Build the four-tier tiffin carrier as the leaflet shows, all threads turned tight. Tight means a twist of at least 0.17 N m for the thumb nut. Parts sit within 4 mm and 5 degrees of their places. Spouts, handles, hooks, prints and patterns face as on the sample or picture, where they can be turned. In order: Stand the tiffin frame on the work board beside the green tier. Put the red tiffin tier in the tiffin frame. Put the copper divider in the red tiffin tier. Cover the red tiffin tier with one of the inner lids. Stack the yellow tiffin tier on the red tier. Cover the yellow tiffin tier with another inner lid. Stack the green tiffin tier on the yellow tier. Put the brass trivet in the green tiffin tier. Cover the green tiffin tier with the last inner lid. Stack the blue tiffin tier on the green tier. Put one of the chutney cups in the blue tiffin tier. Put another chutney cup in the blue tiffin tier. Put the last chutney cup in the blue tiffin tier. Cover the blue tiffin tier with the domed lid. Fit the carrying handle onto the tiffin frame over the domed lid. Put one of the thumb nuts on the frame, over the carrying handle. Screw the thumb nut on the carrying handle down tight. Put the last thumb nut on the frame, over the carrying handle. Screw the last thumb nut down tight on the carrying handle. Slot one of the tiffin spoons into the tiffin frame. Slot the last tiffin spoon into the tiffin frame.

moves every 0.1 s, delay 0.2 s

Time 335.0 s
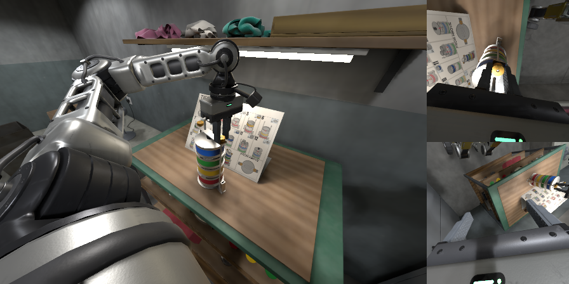C535 R577522209475585546434450556110e591526134 L508560339500600501418501443023e437519339 E549535

L500508500499503500500
hold
hold
L500508500499505501500
L500508500499509501500
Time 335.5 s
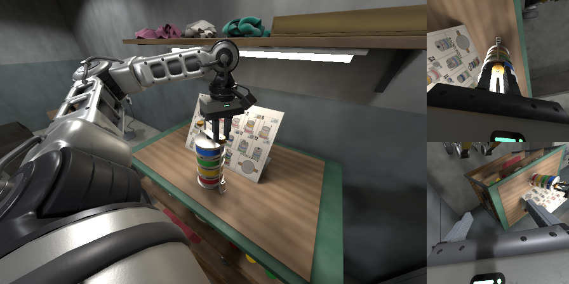C535 R577521209475585546434450556110e591526134 L508560339500600500408501462023e437519339 E549535

L500508500500510501500
L500508500500510501500
L500508500499510501500
L500508500499510500500
L500508500499510500500
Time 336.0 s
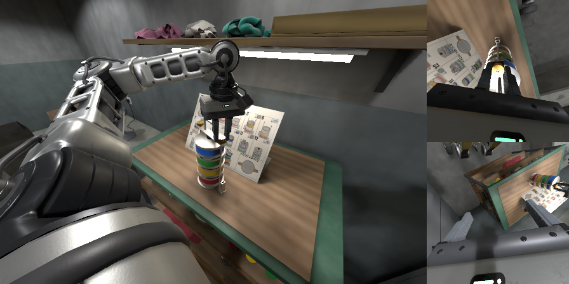C535 R577521209475585546434450556110e591526134 L508560339500600501403500475023e437519339 E549535

L500508500499509501500
L500508500499506501500
hold
hold
L500508500499504501500
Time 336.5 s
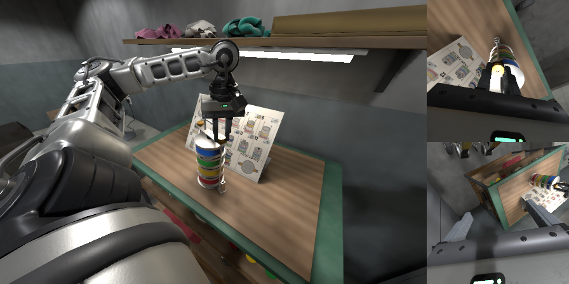C535 R577521209475585546434450556110e591526134 L508560339500600501400500490023e437519339 E549535

L500508500499509501500
L500508500499510501500
L500508500499510501500
L500508500499510501500
L500508500500510501500
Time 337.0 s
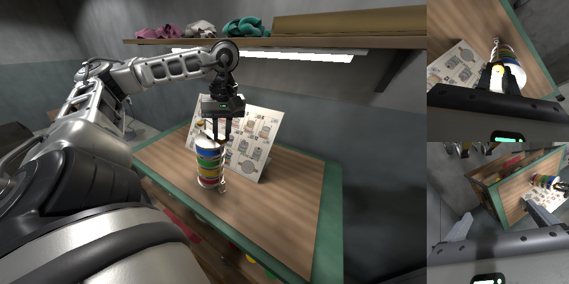C535 R577521209475585546434450556110e591526134 L508560339500600500400500500023e437520339 E549535

L500508500500510501500
L500508500499510501500
Le498498499
hold
hold
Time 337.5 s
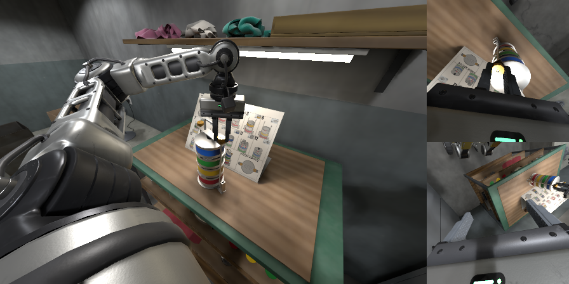C535 R577521209475585546434450556110e591526134 L508560339500600501402500519023e438520339 E549535

hold
L500501501500500500500
hold
hold
hold
L500501501500500500510
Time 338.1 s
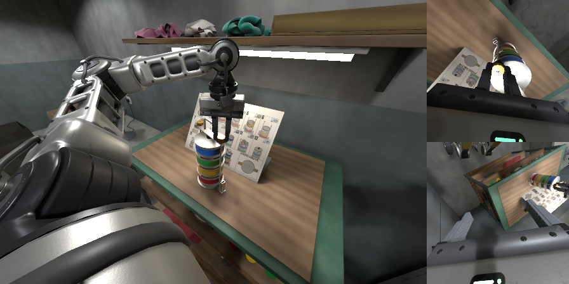C535 R577521209474585546434450556110e591526133 L508559339500600500402500520023e437519338 E549535

L500501501500500500506
hold
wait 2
L500499499
L500499499500493500500
L500499499499473500500
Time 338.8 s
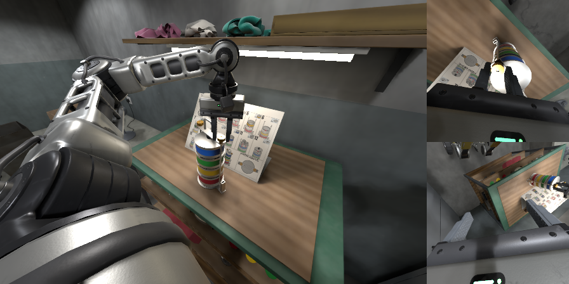C535 R577521209475585546434450556110e591526133 L508560339500600500402500520029e437519338 E549535

L500500499499456500500
L500501500500450501500
L499500500500449501500e499496499
L500500500500448500500
L500500500500448499500
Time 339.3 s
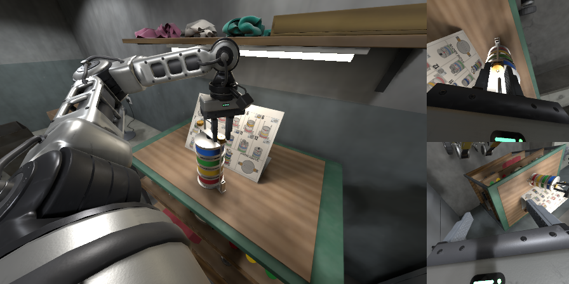C535 R577521209475585546434450556110e591526133 L508559339500600500407500464029e437519338 E549535

L500500500500449500500
L500500500500457500500
L500500500500477500500
hold
hold
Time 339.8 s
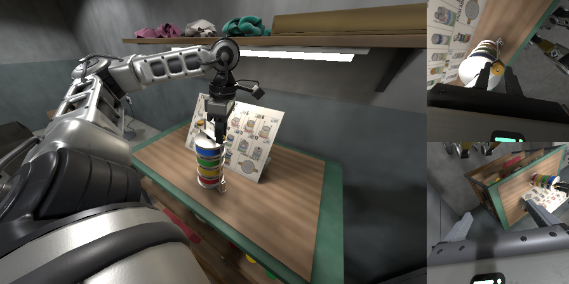C535 R577521209475585546434450556110e591526133 L508559339500600500474500403029e437518338 E549535

L500501500500500500471
hold
hold
hold
L500502500500502500500
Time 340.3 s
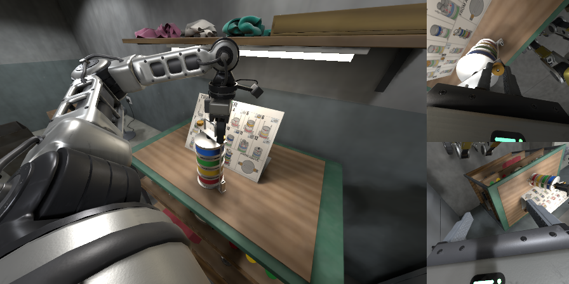C535 R577521209475585546434450556110e591526133 L508559339500600500480500402023e437518338 E549535

L500505500500505500500
L500508500500506500500
hold
hold
L500508500500504500500
L500508500500509500500
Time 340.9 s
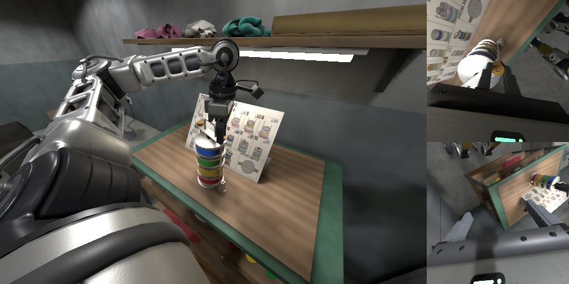C535 R577521209475585546434450556110e591526134 L508559339500600500474500404023e437518339 E549535

L500508500499510500500
L500508500499510500500
L500508500500510500500e499499499
L500508500500510501500
L500508500500510501500
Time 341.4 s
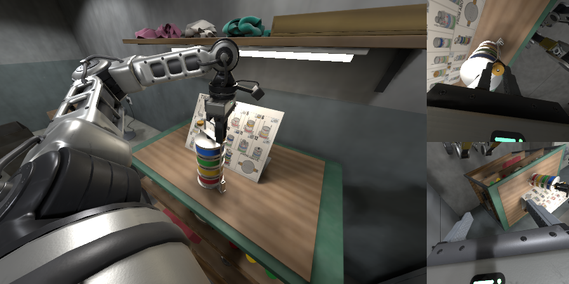C535 R577521209475585546434450556110e591526134 L508559339500600500461500408023e437519339 E549535

L500508499499510500500
L500508499499507500500
hold
hold
L500508500499505500500
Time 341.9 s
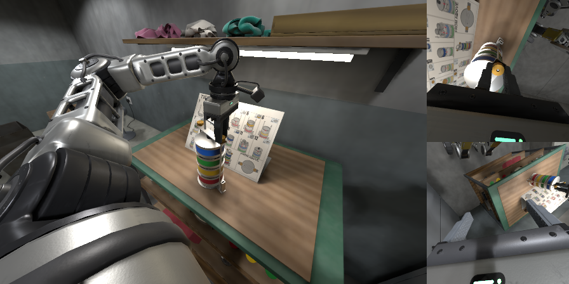C535 R577521209475585546434450556110e591526134 L508559339500600500447500415023e437518338 E549535

L500508500499509500500
L500508499500510501500
L500508499500511501500
L500508500499511500500
L500508500499511500500
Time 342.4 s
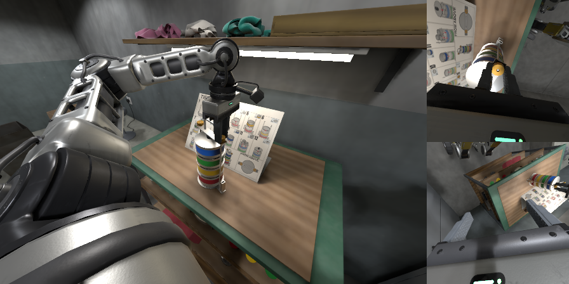C535 R577521209475585546434450556110e591526134 L508559339500600501439501421023e437518338 E549535

L500508499499511500500
L500508499499510500500
L500508499499507500500
hold
hold
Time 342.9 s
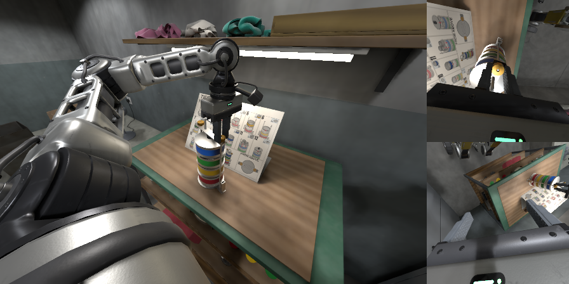C535 R577521209475585546434450556110e591526134 L508559339500600500426500433023e437518338 E549535

L500501501500500500500
hold
hold
hold
L500500500
hold
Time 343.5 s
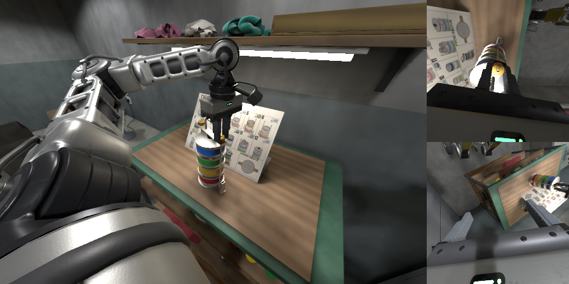C535 R577521209475585546434450556110e591526134 L508559339500600500425500434023e437518338 E549535

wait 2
L500500500500500500510
L500500500500500500507
hold
L500497500500501500500
L500492500500502501500
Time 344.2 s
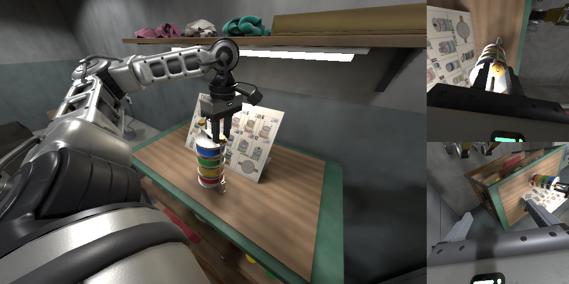C535 R577521209475585546434450556110e591526133 L508559339500600500425500434033e437518338 E549535

L500484500
L500477500500499500500
L501480500499496499500
L504489499498491498500
L506498499498487497500
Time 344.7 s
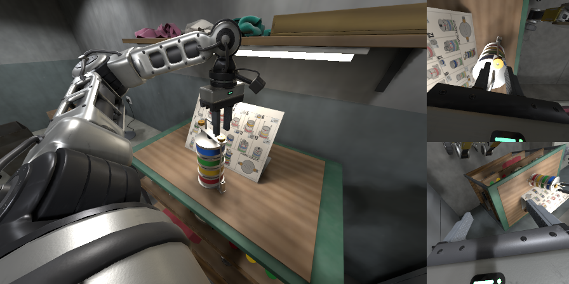C535 R577521209475585546434450556110e591526133 L508551339500600500425500434030e438516338 E549535

L508504500498484497520
L508507500498483496500
L508508500498482496500
L508508500499482496500
L509508500499483495500
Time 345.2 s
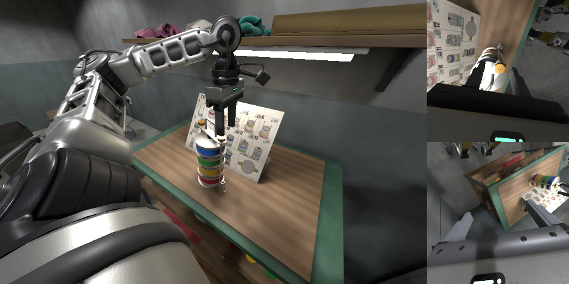C535 R577521209474585546434450556110e591526133 L512552338507600497446501416050e439516338 E549535

L509507500499483495500
L508507500499482495500
L508507500500482496500e498500499
L508507500500482496500e498499499
L509506501500483495500e498500499
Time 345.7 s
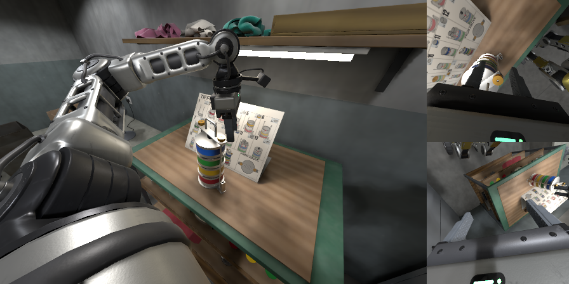C535 R577521209475585546434450556110e591526133 L517556338516599499478503403050e438518338 E549535

L508507501500483495500
L508507501501482495500
L508507501502482496500
L508507501502482496500
L508507501502483496500
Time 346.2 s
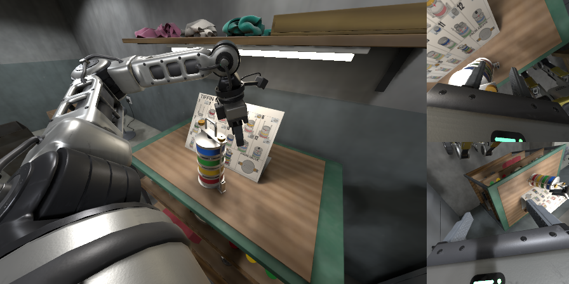C535 R577521209475585546434450556110e591526133 L521559339524597507512504401050e437518338 E549535

L508506502502483496500
L507506502502482496500
L507507501502482496500
L507507501503482496500
L507507502503482497500
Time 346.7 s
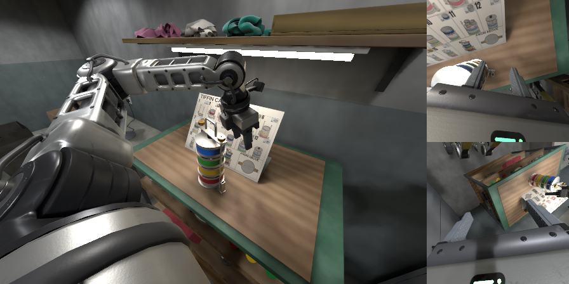C535 R577521209475585546434450556110e591526133 L525563340526594519545506411050e439518339 E549535

L507507502503483497500e513492503
L506507502503482497500
L506506502504482497500
L506507501504482498500
L506506501504482498500
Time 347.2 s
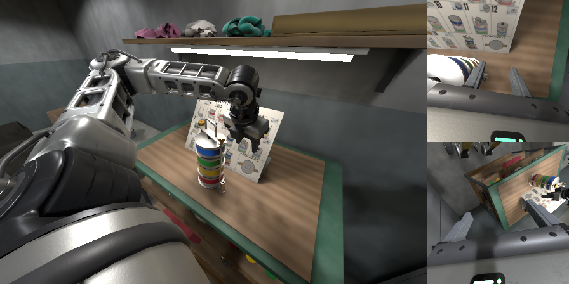C535 R577521209475585546434450556110e591526133 L529567341523591534573507432050e446515341 E549535

L506506502504482498500
L506507502504483498500
L505507501504483498500e525492500
L505506501504482499500e526493500
L505505501504483499500e526496500
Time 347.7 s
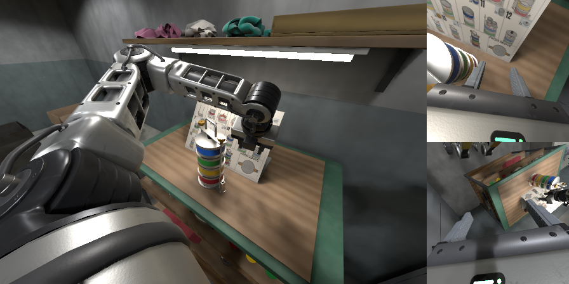C535 R577521209475585546434450556110e591526133 L533571341513587547592508461050e458512343 E549535

L504506501504485499500
L502505501503489500500
L502502500502493500500
L501501500501496500500
hold
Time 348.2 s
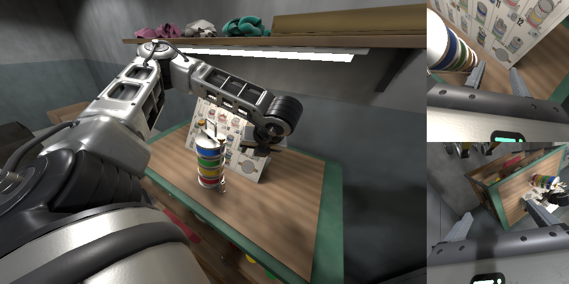C535 R577521209475585546434450556110e591526133 L535574342500584555599508488050e471510342 E549535

hold
hold
B500500497
B500500490
B499500481
B499500471
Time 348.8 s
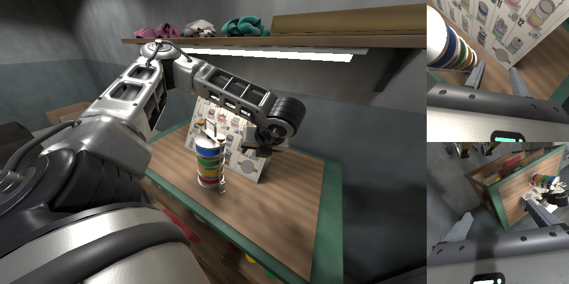C535 R577521209475585546434450556110e591526134 L535574342498583555599508490050e472510342 E549535

R500500499 L501500499 B498500462
B498500454
R500500499 B498500446
B498500439
L501500500 B497500434
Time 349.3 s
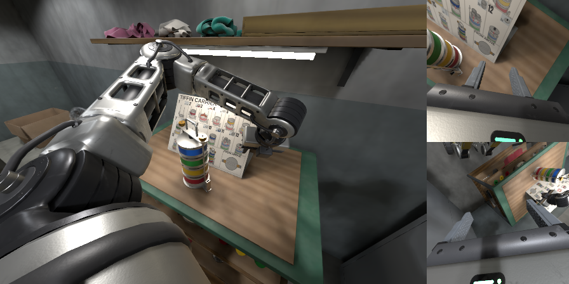C535 R577521209475585546434450556110e593526135 L535574342498583555599509490050e471510342 E549535

B497500429
B497500425
B497501423
B497501422
B497500422
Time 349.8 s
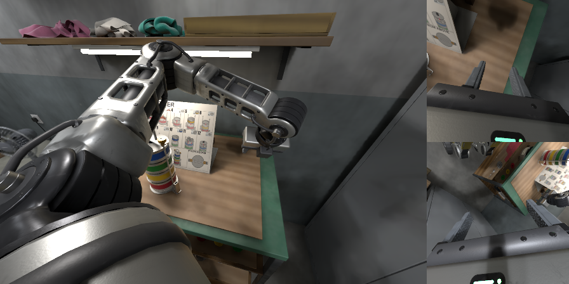C535 R577521209475585546434450556110e593526136 L535574342498583555599509490050e470510341 E549535

B497500423
R500500499 B497500425
B497500428
B498500433
B498500439
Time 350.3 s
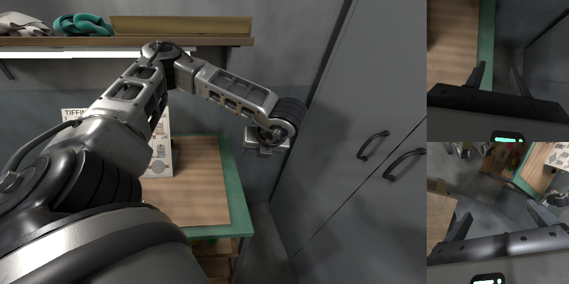C535 R577521209475585546434450556110e593526136 L535574342498583555599509490050e470510342 E549535

L500500500 B498500445
R500500501 B498500453
B498500461
L499500500 B499500470
B499500479
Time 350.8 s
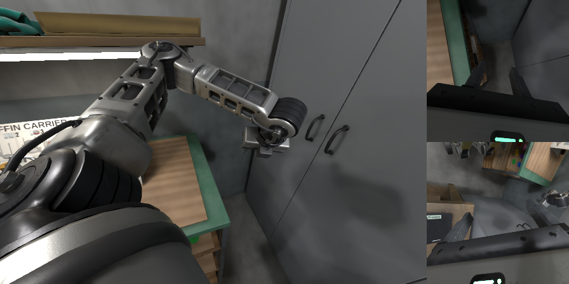C535 R577521209475585546434450556110e592526135 L535574342498583555599509490050e472510342 E549535

L499500501 B500500489
R500500501
hold
hold
hold
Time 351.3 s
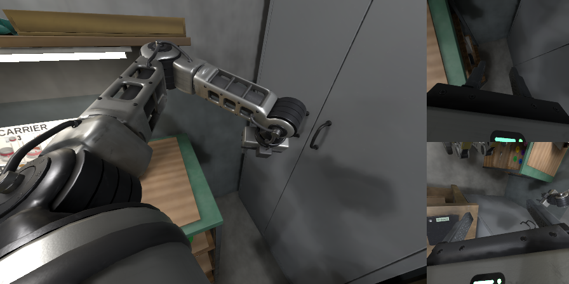C535 R577521209475585546434450556110e591526133 L535574342498583555599509490050e473510342 E549535

L492500505501497500500
L483501512502493500500
L470502521502489500500
L460502527503485500500
L455502530504482500500
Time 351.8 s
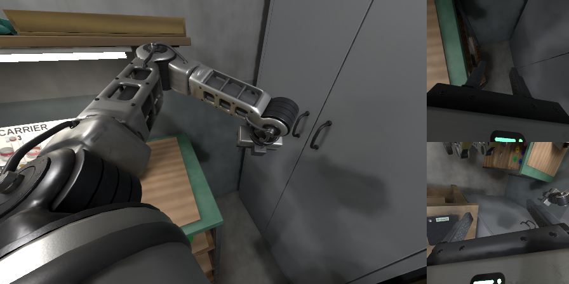C535 R577521209474585546434450556110e591526133 L530574345495582556600509497050e470511343 E549535

L454502531504482500500e463510498
L454503531505482500500e464510496
L454502531505482501500e469509494
L454502530504482502500
L454502530504482502500
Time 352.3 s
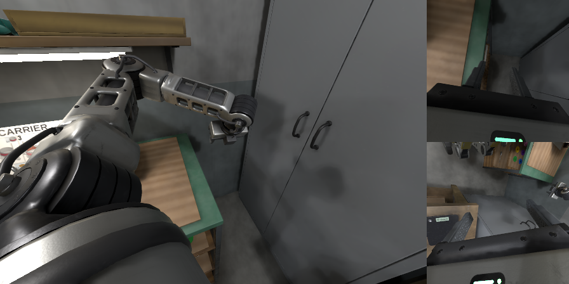C535 R577521209474585546434450556110e591526133 L505576363476578557595507531050e450517342 E549535

L454502530504483502500
L454502530504483502500
L454502529504482502500
L454502529504482503500
L455502529503483503500
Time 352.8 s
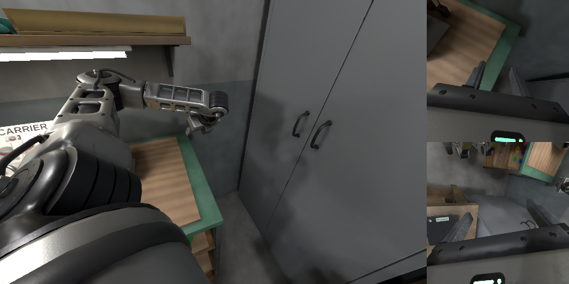C535 R577521209474585546434450556110e591526134 L479577380454573551579507561050e435524338 E549535

L455502529503483503500
L455502527503482503500
L456502525503482504500
L458501521503483504500
L459501515503483504500
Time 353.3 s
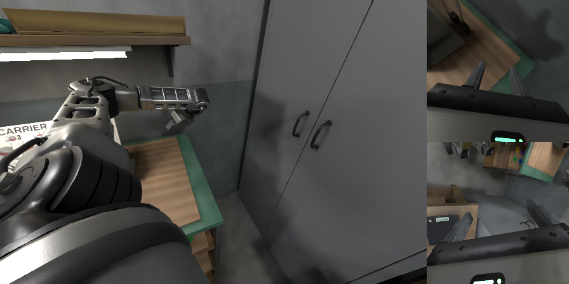C535 R577521209475585546434450556110e591526134 L451578397433567533549506587050e431528336 E549535

L460501508502482504500
L461501503502482504500
L462501499502483505500
L463501496501483505500
L464501492501482504500
